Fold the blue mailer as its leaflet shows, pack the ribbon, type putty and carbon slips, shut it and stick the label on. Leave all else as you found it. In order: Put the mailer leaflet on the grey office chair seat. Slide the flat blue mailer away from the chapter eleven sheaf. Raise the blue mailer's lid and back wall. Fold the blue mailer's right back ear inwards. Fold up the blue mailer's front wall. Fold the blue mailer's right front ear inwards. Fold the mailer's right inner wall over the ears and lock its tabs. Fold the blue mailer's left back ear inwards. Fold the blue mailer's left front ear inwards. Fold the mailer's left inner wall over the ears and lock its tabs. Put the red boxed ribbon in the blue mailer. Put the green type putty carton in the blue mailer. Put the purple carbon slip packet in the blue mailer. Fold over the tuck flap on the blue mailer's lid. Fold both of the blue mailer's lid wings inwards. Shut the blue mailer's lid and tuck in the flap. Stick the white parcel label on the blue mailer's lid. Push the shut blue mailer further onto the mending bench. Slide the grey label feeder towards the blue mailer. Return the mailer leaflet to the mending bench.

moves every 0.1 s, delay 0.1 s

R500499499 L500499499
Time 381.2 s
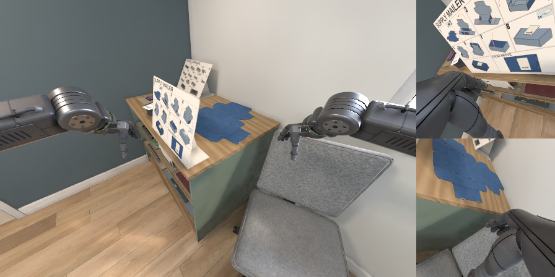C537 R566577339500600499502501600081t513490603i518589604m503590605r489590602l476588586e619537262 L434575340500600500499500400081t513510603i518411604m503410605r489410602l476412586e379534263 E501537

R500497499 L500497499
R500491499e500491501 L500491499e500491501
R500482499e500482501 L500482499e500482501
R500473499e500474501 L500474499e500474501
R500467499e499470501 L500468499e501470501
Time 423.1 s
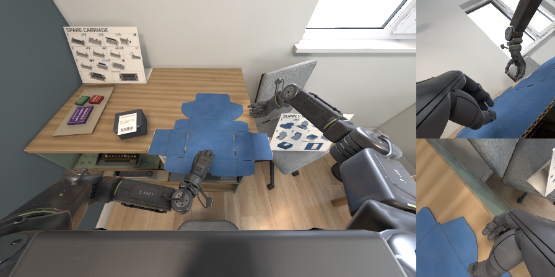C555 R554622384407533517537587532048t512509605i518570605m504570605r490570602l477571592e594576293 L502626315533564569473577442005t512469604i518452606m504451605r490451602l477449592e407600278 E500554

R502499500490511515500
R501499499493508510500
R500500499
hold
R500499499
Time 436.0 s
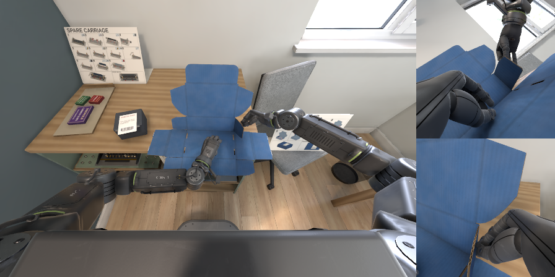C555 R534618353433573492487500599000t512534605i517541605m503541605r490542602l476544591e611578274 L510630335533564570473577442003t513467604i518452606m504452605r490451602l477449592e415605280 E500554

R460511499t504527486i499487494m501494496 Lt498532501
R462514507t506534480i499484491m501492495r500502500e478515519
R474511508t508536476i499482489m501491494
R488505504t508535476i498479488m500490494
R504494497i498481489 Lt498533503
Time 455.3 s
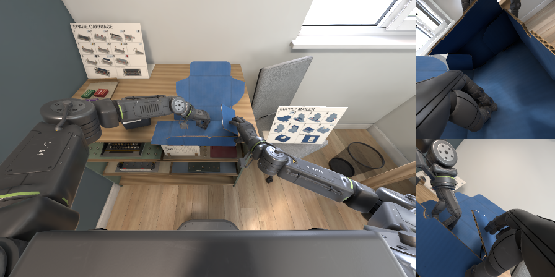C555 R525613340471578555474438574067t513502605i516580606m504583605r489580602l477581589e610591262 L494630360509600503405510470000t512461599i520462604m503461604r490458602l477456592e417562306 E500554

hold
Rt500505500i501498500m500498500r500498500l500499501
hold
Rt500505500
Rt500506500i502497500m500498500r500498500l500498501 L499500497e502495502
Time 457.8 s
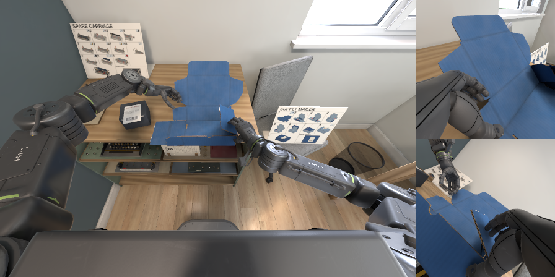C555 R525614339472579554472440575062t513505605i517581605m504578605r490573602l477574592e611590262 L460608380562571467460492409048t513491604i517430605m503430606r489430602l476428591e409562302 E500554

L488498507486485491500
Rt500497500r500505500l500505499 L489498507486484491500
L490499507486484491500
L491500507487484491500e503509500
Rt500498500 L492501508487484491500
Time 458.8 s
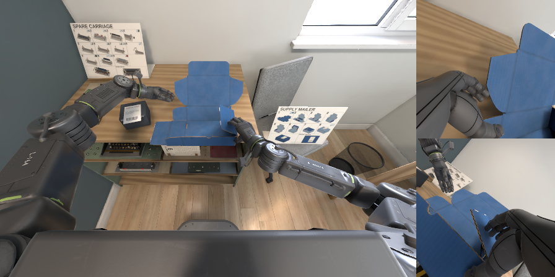C555 R525614339472579554472440575066t513501605i517580605m504578605r490578602l477579590e611590262 L453608388591538481498459409048t513491604i517430605m503430606r489430602l476428591e411567302 E500554

Ri501493501 L497505510487484491500
L498505511487484491500e511510503
Ri500493501 L498505512487484491500e514510504
Ri500492501 L509505509489487492500e513508504
L528503505e508505501
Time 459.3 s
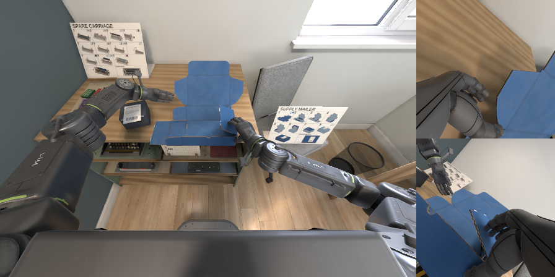C555 R525613339472579554472440574065t513500605i518579605m504578605r490578602l477579590e611590262 L453610394597523496511441420048t513491604i517430605m503430606r489430602l476428591e416570303 E500554

L546500500
L554498497
Ri500492501 L546492492
L528482483
Ri500492500 L511476475503501500500
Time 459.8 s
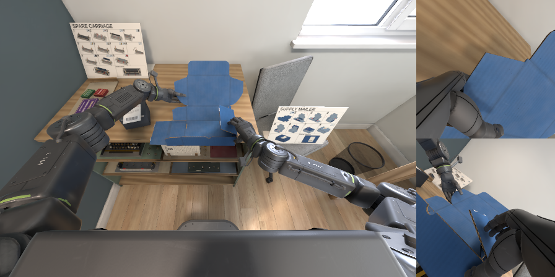C555 R525614339471579554472440574065t513500605i518578606m504578605r490578602l477579590e610590262 L471608393598521499512439421048t513491604i517430605m503430606r489430602l476428591e414570302 E500554

L502476470507504501500
Rt499501499 L499481470512507501500
L498486472516510501500e475501482
Rt499502499 L498489473518512501500
Ri500496500 L498492473519512501500
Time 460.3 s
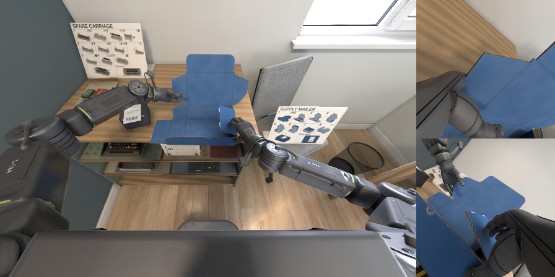C555 R525614339472579554472440574064t513500604i518575605m504578605r490578602l477579590e611590262 L471601381597524493505454411048t513491604i517430605m503430606r489430602l476428591e400568295 E500554

Rt499502500i500497500 L498494473520512501500
Rt499502501 L498497477517510500500
Ri501498501
Rt500503501 L500499494504503500500
Ri501499501
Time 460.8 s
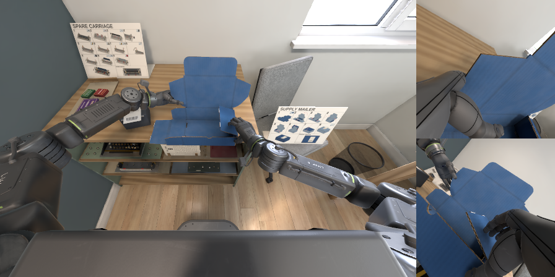C555 R525614339472580554472440575064t512500604i518576606m504578605r490578602l477579590e611590262 L470599373596526486494474404048t513491604i517430605m503430606r489429602l476428591e396573289 E500554

Lr500501499
R500499499t500503500i500499500 L500499499500500500500m500501499
Ri500499500
Ri500500499
hold
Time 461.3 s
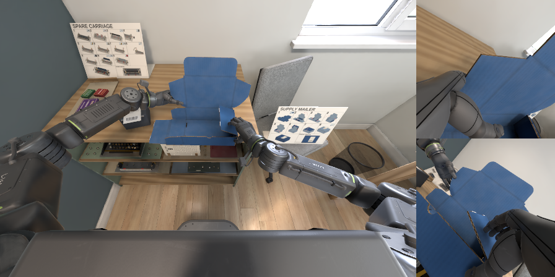C555 R525614339472580554472440575063t513501604i517577606m504578605r490578602l477579590e611590262 L470599373595526486494474404048t513491604i517430605m503430605r489430602l476428591e395573289 E500554

hold
hold
Ri501499501 L500500495503502500500
L500500490507504500500r500501501
L500501483513507500500m500501500
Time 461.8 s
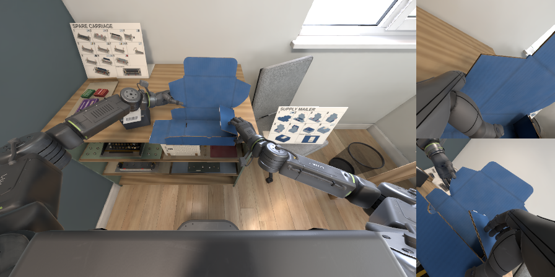C555 R525614339472580554472440575064t513502604i517578605m504578605r490578602l477579590e611590262 L470600372595527485492477403048t513491604i517430605m503430605r489429602l476428591e395574288 E500554

Rt500501500 L499500480516508500500
L499500484513506500500m500501501
hold
hold
L501499498500501500500
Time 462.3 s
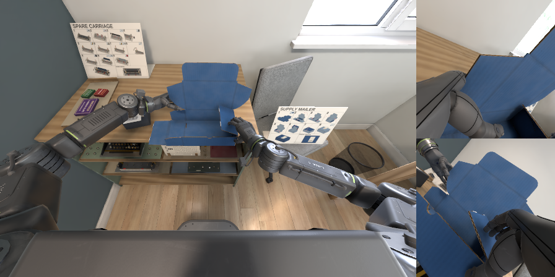C555 R525613339472580554472440575064t513501604i518577606m504578605r490578602l477579590e611590262 L469600367594529483485492401049t513491604i517430605m503430606r489430603l476428591e393579284 E500554

Ri501499500
hold
Lr500501499
R499502500498499499500t500502500i501500500r500496500l500497501 L501500499m500502499
R497504501493497497500t500509501i500496501m500498500r500495500l500495502
R496506502489495495500
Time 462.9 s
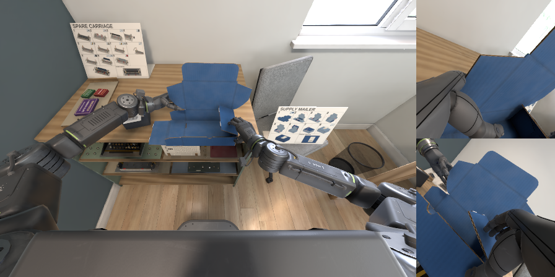C555 R525614339472580552471441575063t513502604i518578605m504578605r490576602l477577591e611589263 L469600367594529483485492402049t513491604i517430605m503430605r489430602l476428591e393579284 E500554

R495506502487494494500t500508500i500496500m500498500r500497500
R496505502489495495500
Rt501505500i500497500m500498500l500499500
R499502500t501506500i500497500m500497500r500498500l500497500 L496499504497499500500
Rt501506500i500497500m500496500r500497500 L488499512493496500500r501501501
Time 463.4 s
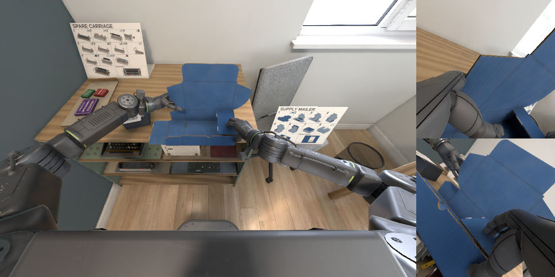C555 R523616340474589539463454581055t512507605i517574606m503576605r490572602l477573592e611585269 L469600367594529483485492402048t513491604i517430605m503430605r489430602l476428591e393578284 E500554

R500502499499500500500i500497500 L477498516491495500500
Rt500506500i500497500m500495500r500497500l500499500 L466499514492495500500m500500501
R500501499i500497500 L458499509495496500500m500499500r499499500
Rt500504500i500498500l500498500 L454499505496497500500m500499500e492492496
Rt500502500i500499500r500496500 L461501499499501503500t500495500i500505500m500505500r499505500l500507500e493493496
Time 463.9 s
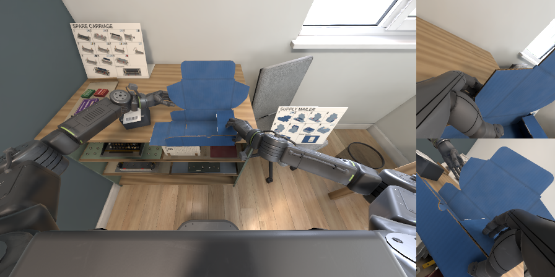C555 R523616340474589538463454581051t512510605i517571606m503575605r490571602l477570592e611585269 L457600372595527486491481402048t513491604i517430605m503430605r490430603l476428591e392576284 E500554

Rt500501500 L476504492505506507500m500505500r500505500
Ri500501500m500497500 L490507485510510511500t500495500i500505500m500505500r500505500l500506500
Rt500501500 L498509482512512513500t500496500i500505500m500505500r500506500l500506500
Rt500500499 L502509481513512513500t500496500i500505500m500505500r500506500l500506500
L504509482513512513500t500496500i500505500m500505500r500506500l500506500
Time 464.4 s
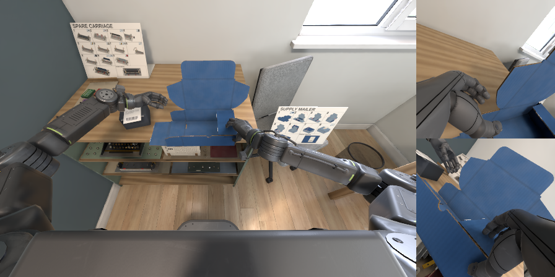C555 R523616340474589538463454581052t512509605i517572606m503575605r490570602l477569592e611585269 L449603368589541479482489402035t513485605i517437605m503437605r489437603l476438591e389574281 E500554

L507509483514513513500t500496500i500504500m500505500r500506500l500506500
Rt500501500 L510509484514513513500t500496500i500504500m500505500r500506500l500505500
L513509485513513513500t499496500i500504500m500505500r500506500l501505500
L515509486513513514500t499495500i500504500m500505500r500506500l501505500
L518509487513513514500t500495500i500504500m500505500r500506500l500505500
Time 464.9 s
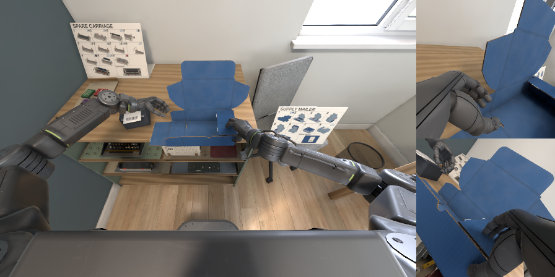C555 R523616340474589538463454581053t513507604i517572606m503575605r489570602l477569592e611585269 L452608361574562474465504407022t513479605i517444605m503445605r489447603l477446591e388574280 E500554

L520509488513513513500t500495500i500504500m500505500r500506499l500504500
L523509489513512513500t500495500i500505500m500505500r500506499l500504500
L526509490513512513500t500495500i500505500m500505500r500506500l500505500e506497509
L530509491513512513500t500495500i500505500m500505500l500505500e508495512
L532509492514513514500t500495500i500505500m500505500
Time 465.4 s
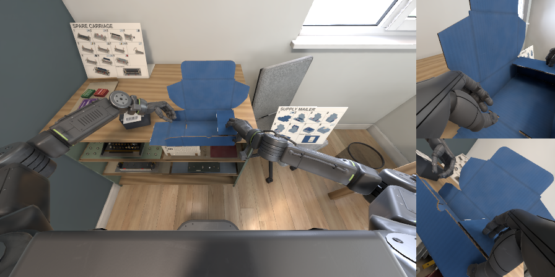C555 R523616340474589538463454581053t513507604i517572606m503575605r489570602l477569592e611585269 L461613356555580476446512417007t513472605i517451605m503453605r489456602l477454592e390573283 E500554

L535510493514513514500t500495500i500505500m500505500
Rt500501500 L537510495513512514500t500495500i500505500
L540510496513512513500i500503500m500501500
L543510498513512513500t501488495i500507497m500503498
L546511499514512513500t503475487i499514493m501507496
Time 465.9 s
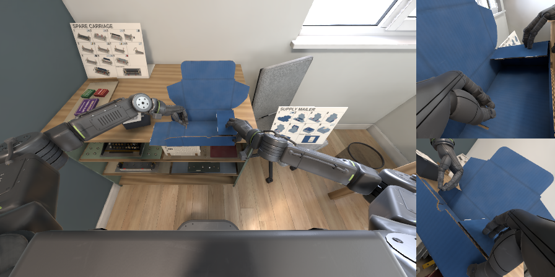C555 R523616340474589538463454581054t513507604i517572606m503575605r489570602l477569592e611585269 L476618355534593485429515431000t513466605i517456606m503458606r489457602l477456592e397572291 E500554

L547512500514512514500t504471484i499516492m501508495
L545513501514511514500t503482492i498511496m500505498e534497525
L540516501514511514500t501493497i499506498m499502499e535498523
L529514501511509512500t500501500i501503499m499500500e527498516
L516508500507505507500t500501500
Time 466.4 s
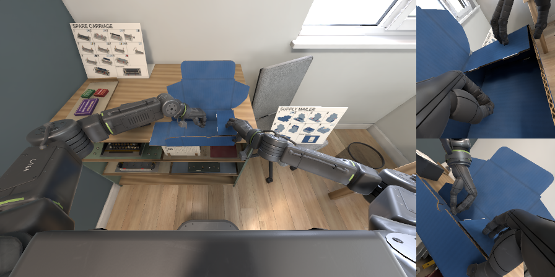C555 R523616340474589538463454581054t513507604i517572606m503575605r490570602l477569592e610585269 L494624356512599501415511448000t512461603i517456606m503459605r489457602l477456592e411572300 E500554

Lt500500499
Lt500499499
hold
hold
L499506499
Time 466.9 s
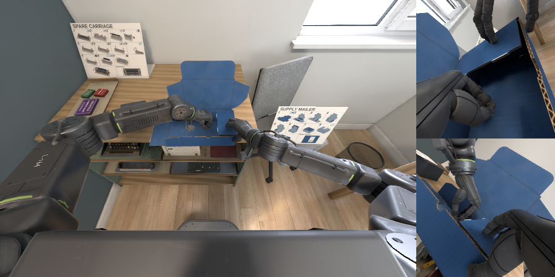C555 R523616340474589538463454581054t513507604i517572606m503575605r490570602l477569592e611585269 L496626356508600505414509450000t512463603i518456606m503459605r489457602l477456592e412572301 E500554

L498512499500499500500
L497517498
Ri500501500r500497500 L497516498500498500500
R501501500498497498500t500499501i500502500m500499500r500500501l500503500 L498511499
R503500500497493496500t500498501r500503500l501504500 L499507499
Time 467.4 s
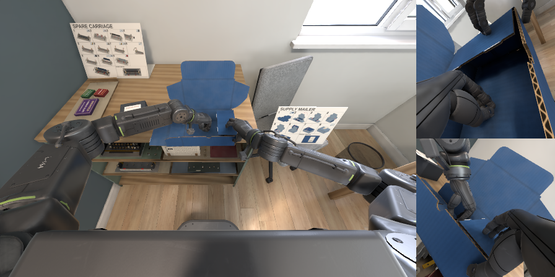C555 R523616340474589538462455581055t513506604i517573606m503575605r489570602l476570592e611584270 L496630356508600505415510449000t512463603i518457606m504459605r489457602l477456592e413574301 E500554

R504500501497490494500t499492500i500508500m500505500r500510500l501509498 L499507499t502484493i499510496m500504498
R505500502497489494500t499496500i500503500m500501500r500507500l501505499 Lt504471483i498518491m501508495
R505499502497489494500t499491499i500507499m500507500r500509500l500507497 Lt506466476i497522488m501510494
R504499502497489494500t499495500i500503500r500504500l499505498 Lt506469478
R503499503498489493500t500494500i500506500m500509500r500506500l499506497 Lt506469478
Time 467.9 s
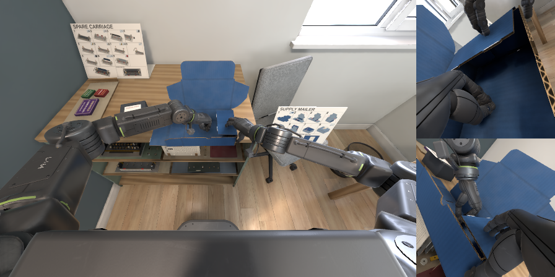C555 R525616340477592530446462575072t513497604i518581605m503582605r489581602l477579590e613577272 L496630356509599505415510449000t512458601i518458605m504459604r489457602l477456592e412575301 E500554

R503499505501488492500t500498500i500503500m500505500r500503500l499505498
R502498507505487490500i500502500m500502500 Lt507471479
R502499510510487487500t500501500i500499500m500497500r500499500
R502500512512486486500t500506501i500497500m500498500 Lt506475482i498519490m501509495
R501500513513486486500t500516502i500491501m500496500r500497500l500498501 Lt504482488i499514493m501507496
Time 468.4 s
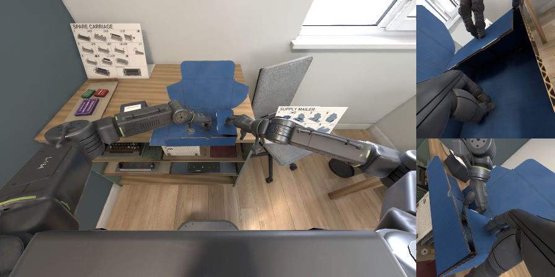C555 R527615344485593535427466559075t513496605i518583605m503585605r489583602l476584588e613571276 L496630356509599505415510449000t512455600i518458605m503459604r489457602l477456592e412575301 E500554

R500500513513485488500t501530500i499484501m500492500 Lt502490493i500510496m500505498
R499500513512483489500t502532497i499482501m500490500r500495500l500496502 Lt501498498i501505499m500502500
R498501514511482490500t502531493i499480500m500490500 Lt499506501i501500501m500500501
R497500514511481490500t502523491i500482498m500488499 Li499497501
R495500514511481490500t501510495i500491498m500493499
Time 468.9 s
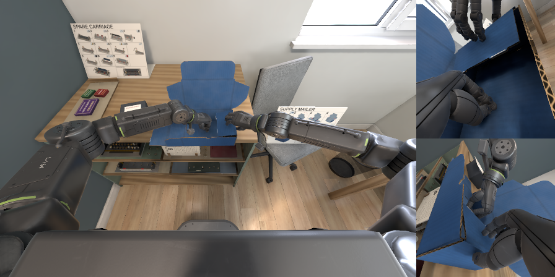C555 R527615350489587548410471532030t514526604i517566606m503571605r489578602l476579590e611565281 L496630357508600505415510449000t512459600i519459605m503460604r489457602l477456592e412575301 E500554

R494500514511481491500t499498499i500495499m500494500r500491500l501492502e488466523 Lt499504500
R493500514510481491500t498483501i500505500m500502501r500493500l500495501e483457527 Lt498504500
R494502513509482491500t498488501i500502500m500498501r500490500l500492501e474442532 Li501497501e502503500
R498511512507486487500t498485500i501508499m500504500r500499500l500499500e476460526
R501520508505491484500t499496500i501503500m500501500r500498500l500499500e482488518
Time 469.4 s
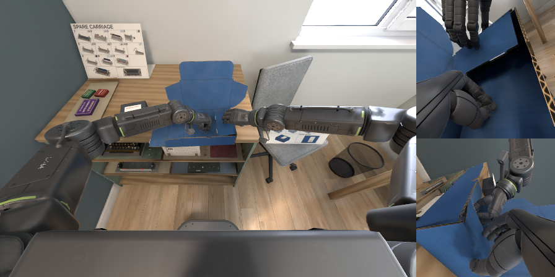C555 R525616355486581557402482502044t513512604i517569605m503567605r489568603l477571592e604547291 L496631356508600505415510449000t512460600i519459605m503461604r489457602l477456592e413575301 E500554

R502525504502496485500t500496500i501504500m500503500r500502500l500502500e489508511 Lt498504500i502497501
R503524501500498490500t500501500i501500500m500499500r500498500l500498500 Lt497504500
R504518500499500494500t501508500i500495500m500498500r500495500l500494500 Li502496501
R504513500499500496500t501509499i500493500
R503509500t500508499
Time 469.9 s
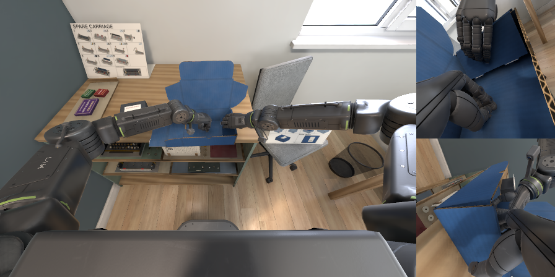C555 R526624357496581558400496498042t513515604i517570605m503568605r489565603l477567592e601549294 L496630356508600505415510449000t512461599i520459605m503461604r489457602l477456592e413575301 E500554

R503506499499500498500t500506499i501494500m500497499r500497500l500497500
R503504499500500498500t500505500i501494500m500496500r500497500l500497500 Lt497504501
Rt500505500i500493500m500496500r500497500l500497500
R502501500501500498500t500506500i500493500m500496500r500497500l500497500
R502500499501500497500t500507498i500492499m500495499r500497500l500497500
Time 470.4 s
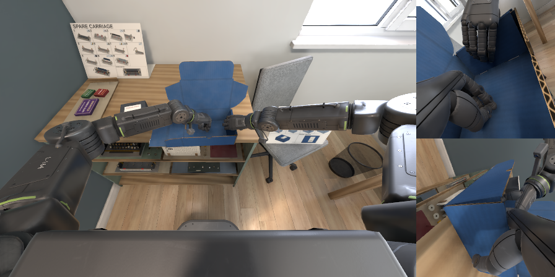C555 R528626356498582558400499498029t513523604i517565605m503564605r489561603l476563592e601550294 L496630356508599505415510449000t512461599i520459605m503461604r489457602l477456592e413575300 E500554

R502499499t500508498i500491499m500495499r500496500l500496500
R502499499501501497500t500507498i500490499m500494499r500497499 Lm500498501
R503499500t501506499i500490499m500494499r500496499
Rt501506499i500489498m500493499l501498500
Rt501507498i500488498
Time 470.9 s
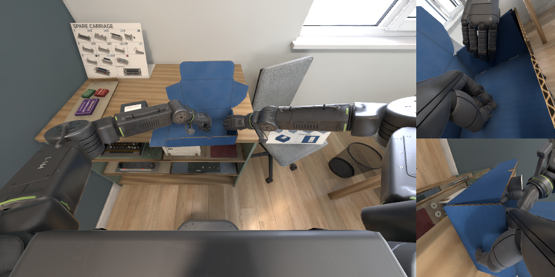C555 R528625356501581559400502498020t514530602i517563606m503561605r489559602l477558592e602551294 L496630356509599505415510449000t512462599i521457605m503462604r489457602l477456592e413575301 E500554

Rt500509497i500487497m500492498l500498500 Lt496503501
R502500500t501510496i500486497l500498500
Rt501511496m500492498r500497499 Li500499501
Rt501512496i500485497m501492498 L499508499
Rt501513495m501491498 L499510499
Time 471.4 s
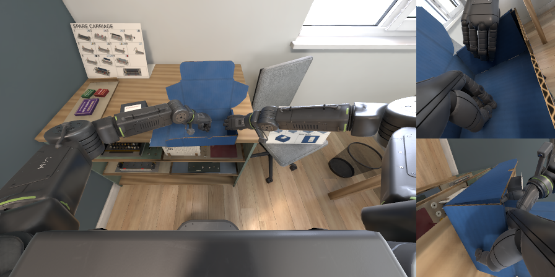C555 R528625357501581559400502498018t514531602i517562605m503561606r489558602l477556592e602551294 L496630356509599505415510449000t512462599i521458606m503462604r489457602l477456592e413575301 E500554

R502495500t501514494i500484496 Lt496502501
R502491500500500500500t501515493m500491497
R502486500t501517493i499483496m500489497l500498500 Lm500498501
R501482499t501517492i499483495r501497500
R500485499t500518492i499484496m500490497l500498500
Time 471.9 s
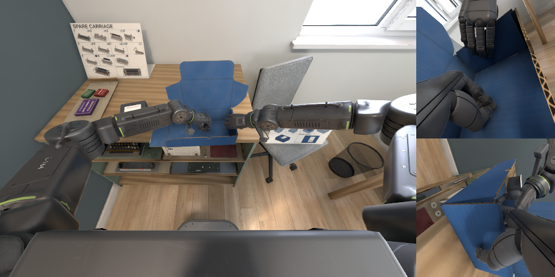C555 R528623356501581559400502498011t515534602i517558605m504557605r489556602l477554592e602548294 L496630356509599505415510449000t512462599i520459605m504462604r489457602l477456592e413575300 E500554

Rt500519490i500484495m500490496r500497499l500498500
Rt500521489i500484495m500490496r500496499l500498500
Rt500522488i499483494m500490496l500498500
Rt500522488i499485495m500491497l500498500
Rt500523487m500491497r500497499l501497499
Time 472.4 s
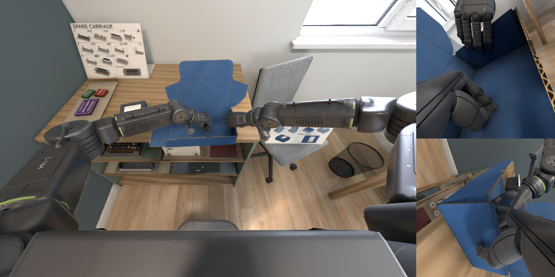C555 R528621357501581559400502498004t515535602i518552604m503552605r490553601l477552592e602547294 L496630356509599505415510449000t512462599i520459605m504462604r489457602l477456592e412575301 E500554

Rt501525485i499486495l501497499
Rt501526484i499485494m501490496r500497499 Lt496502501
R499499500501500501500t501528483i499484494 L498510498
R499504500502500501500 L498508498
R499510500503500502500t501530481i498483494m500490496r500497499 Lt496503500
R498514499t502531480i498483493m500489496 Li501497501
R498518500502501501500
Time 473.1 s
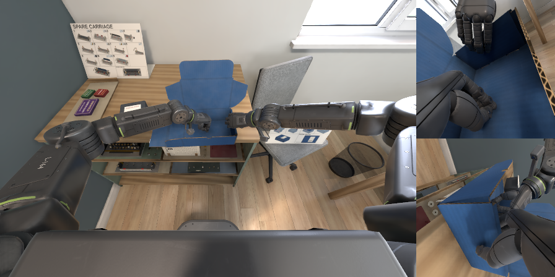C554 R528622357499579561400500498003t513535602i517551605m504551605r489552601l477552592e603551293 L495631357508599505415510449000t512462599i520458605m504461604r489457602l477456592e412575301 E500554

R499520501 L499507499
R499522501t502519491i501491497m500495498r500498500l501499500
R499522502t502502500i501499500m500499500r501500500l501500500
R499521503t504500500i500501500m500501500r500501500l500501500 L499507501
R500516502t505500500i499502500m500502500r500502500l500502500
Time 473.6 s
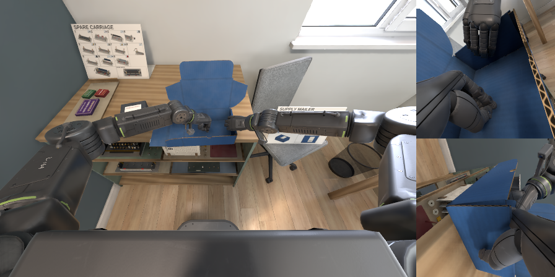C554 R528627357499578562400500499007t509531603i517550604m504551605r490552601l477552592e603556293 L496631357509599505415510449000t512462599i521458606m504462604r489457602l477456592e413575301 E500554

R501515501t504501499i499503500m500503500r499503500l500503500 Lt495502501
R501516501t503501499i500503500r500502500
R502517502t503502499i500501500m500501500r500499500 Li500499500
Rt503504499i500499500
Rt504505498
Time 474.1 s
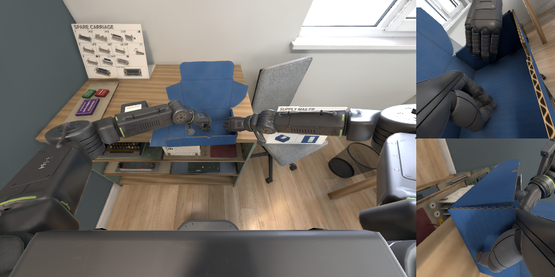C554 R527628357499580560400500499013t511528603i516553604m504554605r489554601l477555592e602555294 L496631357509599505415510449000t512462599i521457606m504461604r489457602l477456592e413575302 E500554

hold
Rt504506498
Rt504507498
R503513502503499500500 Li500501500
Rt504508498
Lt495502501
R503513503i500501500r500501500l500501500 Li499500500
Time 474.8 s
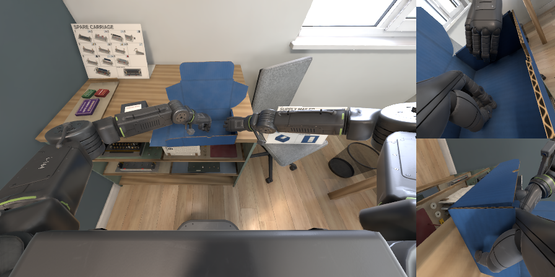C554 R527628357499580560400500499012t513529603i516552604m504554605r489553601l477555592e602555295 L496631357509599505415510449000t512462599i521458606m504461604r489457602l477456592e413575302 E500554

R503507504503499500500t504508497
R502500505503497500500t504509497
R501492507503496500500
R500486507503496500500t502509496
R499481502505497498500t500509496
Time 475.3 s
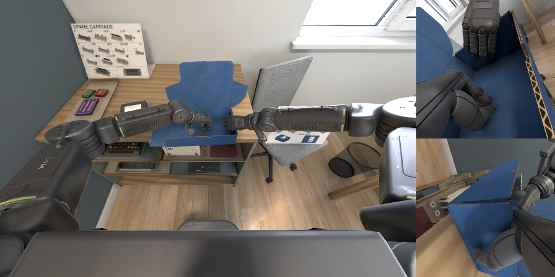C555 R527625358498579561400500496010t517531602i516553604m504554605r489554601l476556592e600549295 L496630356509600505415510449000t512462599i520459605m504461604r489457602l477456592e412575301 E500554

R498479495509498495500t499508496 L498505499
R499479492512499493500t498508496 L498493499
R500479491514499492500 L498480499
R500477492514499493500t497507497 L499474499501495496500
R500475492514499494500t498505498 L498477498502490491500
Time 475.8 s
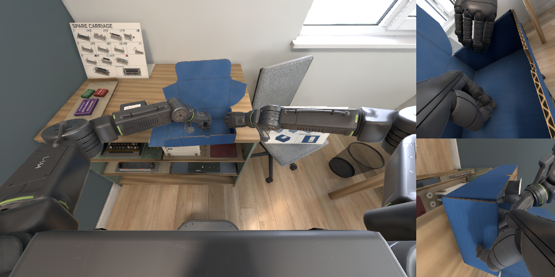C555 R527616356502568573401510494007t515535600i516555605m504555605r489554601l476556592e606554288 L496626355509599505415510448000t512462599i520457606m504461604r489457602l477456592e411573300 E500554

R500473492514499495500t498504499i501498500 L493485497502486487500
R498475493513499496500t498497502i502499500r500500501l500498500 L487490496502485485500e478508483
R484487497507504501500t500505500i501493499m500496499r500496501l500496500 L479493497501484485500
R468502501500509507500t502516493i500487495m500493497 L472494497501483485500i500502500
R460512503494513512500t504528484i499483493m500490496 L465496499500483486500
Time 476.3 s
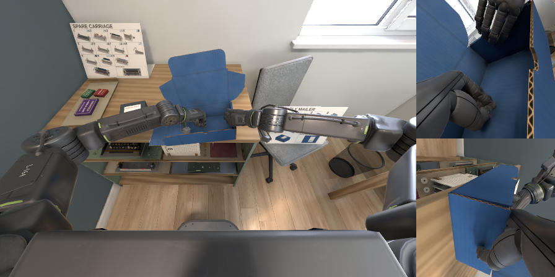C555 R523608355506558581401513499005t514535601i517552605m504553605r489553603l476553592e607559288 L490621355527596511433527430000t512462599i520457606m504461604r489457602l477456592e401576292 E500554

R462517503491514514500t505528482i500484493r501493497 L458497500500483486500
R465517501489513514500t505531481i500487494r501493497 L453499501499483487500
R467518502487513513500r501495498 L448500503498482487500
R474517503486514512500 L445501506498482487500
R480516502486514512500 L445502509497482487500
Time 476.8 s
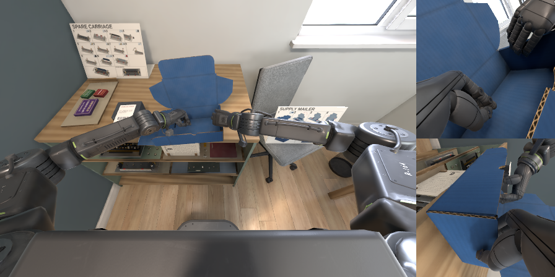C555 R511616356511572569402496519005t511530603i517546602m504549603r490552602l476552592e596571294 L471620357542589519461536416000t512462599i520458606m504461604r489457602l477456592e389580278 E500554

R485514502486514512500i500491496r500494498 L447502513496482488500
R487513502485514512500t508533480 L449503517496482489500
R489512502484514511500 L454503522495482489500
R490513502484514511500t511535479i499495498r501494498e487506506 L459504527494482489500
R491511503484514510500t513536479i499498499e488505506 L467503534493482489500
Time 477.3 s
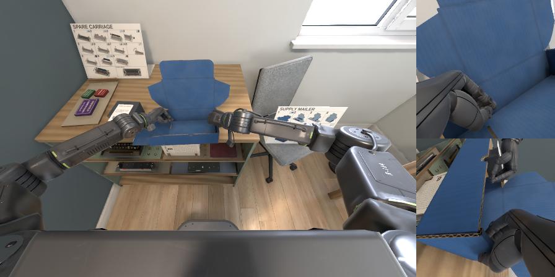C555 R506620357510586551410486541004t505527603i517540600m504548603r490554602l476554592e591576296 L450620365551582525491534407000t512462599i520458606m504461604r489457602l477456592e384580271 E500554

R492513503482514510500t512536480i499496498r500495498l501497500e489505505 L476503539492482490500e514505518
R493515504481514510500l502497500e489505505 L489503548491482491500
R494519504479514511500l502497500e489506504 L500502553491483491500
R495521504477514510500t516537480r501495499l504496500 L504502542493488494500t495502500
R499522505476514510500r501495499l505496500 L503502525i501497501
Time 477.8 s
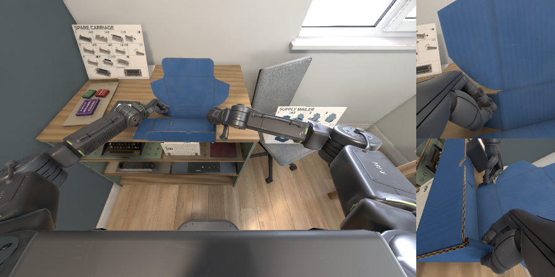C554 R504620359503594533421482559002t502529602i516539600m504548603r489556602l472562591e588577299 L446621385555578529518522404000t512463600i520460605m504461604r489458602l477456592e394583284 E500554

R501521505475514510500l505496500 L502502511
R502514504478514510500t517532482l501497500
R502513503484511508500t518532483r500495499 L502501502500500500500i501496501
R502514502t518531484
R502514502493503502500r499494498l496495501
